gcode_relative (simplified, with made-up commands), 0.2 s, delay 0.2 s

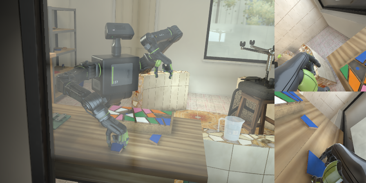R 627 -343 17, 0 0 -100, 69 72 0, 30, tips 15 15 124, 15 77 125, 7 44 74, -10 40 66, -21 39 59. L 416 79 244, 1 1 -100, -74 -67 -1, 40, tips 15 -9 124, 15 -84 125, 6 -43 74, -10 -40 66, -21 -40 59. Base. Camera 1501 -879 559, -78 56 -28, 57 82 5

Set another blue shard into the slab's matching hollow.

T1 G91 G1 X-9.6 Y30.2 Z28.1 A-0.3 B-0.2 C7.6 S14.2
T1 M100 (thumb) 0.1 2.0 -0.3
T1 M100 (index) -0.6 -1.5 -0.2
T1 M100 (middle) 0.0 0.1 -2.2
T1 M100 (ring) 0.1 0.1 -2.5
T1 M100 (little) -0.4 -0.7 -0.9
T2 G91 G1 X0.0 Y-0.3 Z0.0 A0.0 B0.0 C0.0 S40.6
